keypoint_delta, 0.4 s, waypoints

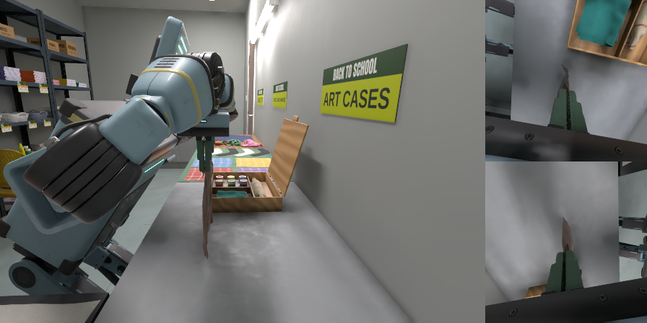R -85 148 564, 0 100 7, -100 0 -7, 2. L -102 151 790, 1 100 -3, 100 -1 7, 2. Base. Camera 398, 0 23 97, 100 -2 0

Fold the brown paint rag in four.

R504508501495500500504500501 L504507501496500499505500500 B500500500
